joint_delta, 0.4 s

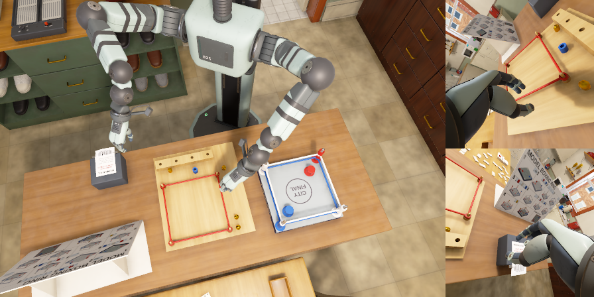R joints 129 34 60 103 61 5 -22, 562 -169 194, 0 0 -100, 100 -1 0, 18, tips 12 18 104, 13 61 105, 5 36 62, -8 34 55. L joints 138 33 14 106 4 -8 -56, 540 218 101, 0 1 -100, -81 58 0, 34, tips 12 -16 104, 20 -63 106, 5 -62 105, -8 -33 55. Torso joints 756. Base. Camera 837 313 1137, -37 -15 -92, -36 93 -1

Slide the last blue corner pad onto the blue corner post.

R500501500501500500500501t500500500i500500500m500500500r500499499 L430395581510483555534499t500500500i500501500m500501500r500500499 B500500500
